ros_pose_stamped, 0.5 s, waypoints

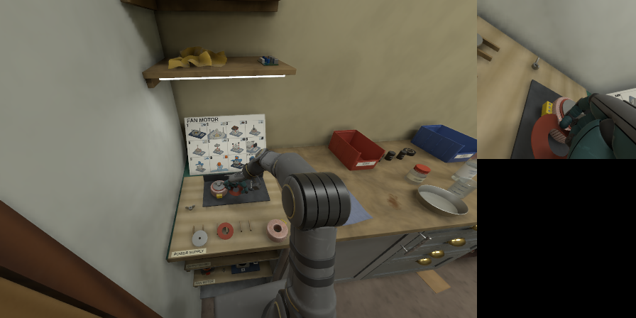R 492 60 74, -3 2 -100, 49 87 0, 30, tips 13 10 91, 13 68 91, 5 37 61. Base. Camera 24 142 625, 77 -15 -62, -20 -98 0
pose: {position: {x: 0.4919, y: 0.0600, z: 0.0743}, orientation: {x: -0.253, y: -0.967, z: -0.005, w: 0.016}}
gripper: {position: 0.0302}
thumb: {thumb_x: 0.0130, thumb_y: 0.0095, thumb_z: 0.0912}
index: {index_x: 0.0130, index_y: 0.0680, index_z: 0.0914}
middle: {middle_x: 0.0051, middle_y: 0.0367, middle_z: 0.0613}
base: {forward: 0.0000, left: 0.0000, turn_left: 0.000}

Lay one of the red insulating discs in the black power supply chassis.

pose: {position: {x: 0.5392, y: -0.0160, z: 0.0915}, orientation: {x: -0.257, y: -0.966, z: -0.007, w: 0.028}}
gripper: {position: 0.0298}
thumb: {thumb_x: 0.0129, thumb_y: 0.0098, thumb_z: 0.0911}
index: {index_x: 0.0131, index_y: 0.0676, index_z: 0.0913}
middle: {middle_x: 0.0052, middle_y: 0.0367, middle_z: 0.0608}
base: {forward: -0.0001, left: 0.0000, turn_left: 0.000}
